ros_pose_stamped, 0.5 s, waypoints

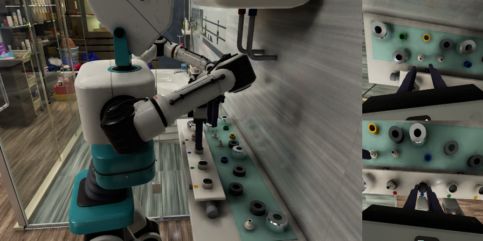R 339 94 86, 0 0 -100, -26 -97 0, 28. L 460 267 88, 0 0 -100, 11 -99 0, 43. Base. Camera 40 -802 614, 22 88 -41, 97 -25 -1
right_pose: {position: {x: 0.3387, y: 0.0937, z: 0.0860}, orientation: {x: -0.991, y: 0.131, z: -0.001, w: 0.001}}
right_gripper: {position: 0.0284}
left_pose: {position: {x: 0.4597, y: 0.2670, z: 0.0881}, orientation: {x: 0.998, y: 0.058, z: -0.002, w: 0.002}}
left_gripper: {position: 0.0433}
base: {forward: 0.0000, left: 0.0000, turn_left: 0.000}

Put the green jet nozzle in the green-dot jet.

right_pose: {position: {x: 0.3390, y: 0.0933, z: 0.0858}, orientation: {x: -0.991, y: 0.131, z: 0.000, w: 0.003}}
right_gripper: {position: 0.0245}
left_pose: {position: {x: 0.5713, y: 0.3436, z: 0.0592}, orientation: {x: 0.999, y: 0.042, z: -0.002, w: -0.002}}
base: {forward: -0.0002, left: 0.0000, turn_left: 0.000}
